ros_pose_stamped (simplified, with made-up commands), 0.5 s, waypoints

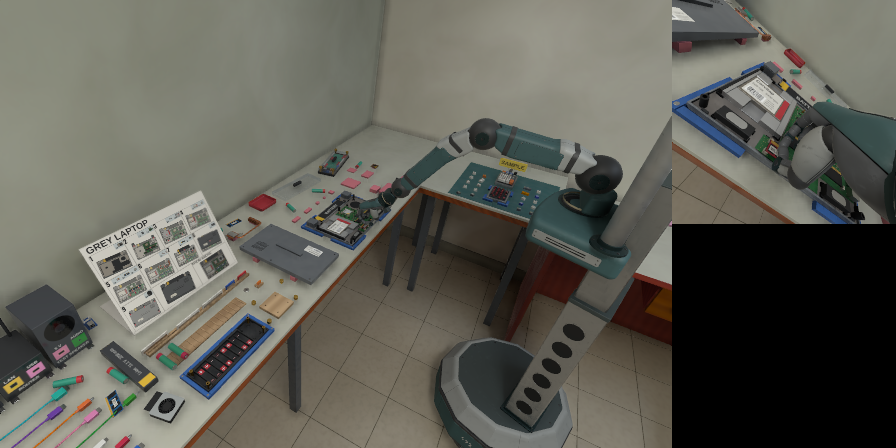R 704 253 827, 0 7 -100, 97 25 2, 0, tips 18 39 106, 19 51 108, 7 44 69. Base. Camera -104 1251 1737, 57 -58 -58, -69 -73 5
pose: {position: {x: 0.7035, y: 0.2531, z: 0.8273}, orientation: {x: -0.612, y: -0.790, z: -0.029, w: 0.023}}
gripper: {position: 0.0000}
thumb: {thumb_x: 0.0175, thumb_y: 0.0392, thumb_z: 0.1061}
index: {index_x: 0.0192, index_y: 0.0505, index_z: 0.1078}
middle: {middle_x: 0.0068, middle_y: 0.0437, middle_z: 0.0687}
base: {forward: 0.0000, left: 0.0000, turn_left: 0.000}

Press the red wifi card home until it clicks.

pose: {position: {x: 0.7029, y: 0.2533, z: 0.8090}, orientation: {x: -0.611, y: -0.791, z: -0.030, w: 0.024}}
thumb: {thumb_x: 0.0178, thumb_y: 0.0404, thumb_z: 0.1057}
index: {index_x: 0.0192, index_y: 0.0495, index_z: 0.1068}
middle: {middle_x: 0.0067, middle_y: 0.0436, middle_z: 0.0692}
base: {forward: 0.0001, left: 0.0000, turn_left: 0.001}
